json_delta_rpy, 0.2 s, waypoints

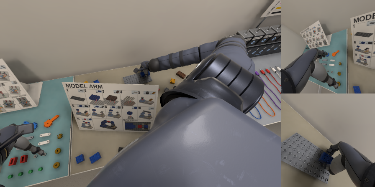R 428 -438 24, 1 0 -100, 89 -46 1, 25, tips 15 28 123, 24 68 125, 7 68 125, -10 43 56, -22 42 51. L 402 180 248, 0 0 -100, -100 0 0, 96, tips 15 12 123, 21 -106 124, 4 -106 125, -13 -107 122, -28 -104 102. Base. Head -46 62. Camera 92 -44 687, 33 -34 -88, -72 -69 0

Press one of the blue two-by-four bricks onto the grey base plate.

{"right": {"position": {"x": -0.6, "y": -0.1, "z": 7.8}, "rotation": {"roll": -0.1, "pitch": 0.1, "yaw": -0.4}, "grip": 0.11, "thumb": {"thumb_x": 5.1, "thumb_y": 37.5, "thumb_z": -16.9}, "index": {"index_x": -3.1, "index_y": -20.3, "index_z": -7.0}, "middle": {"middle_x": -1.5, "middle_y": -20.2, "middle_z": -8.3}, "ring": {"ring_x": -0.2, "ring_y": -0.6, "ring_z": -0.1}, "little": {"little_x": 0.3, "little_y": 0.0, "little_z": -0.1}}, "left": {"position": {"x": 1.6, "y": -1.9, "z": 0.7}, "rotation": {"roll": 0.1, "pitch": 0.1, "yaw": 0.0}}, "base": {"forward": 0.0, "left": 0.0, "turn_left": -0.1}, "head": {"pan": 0.6, "tilt": 0.0}}
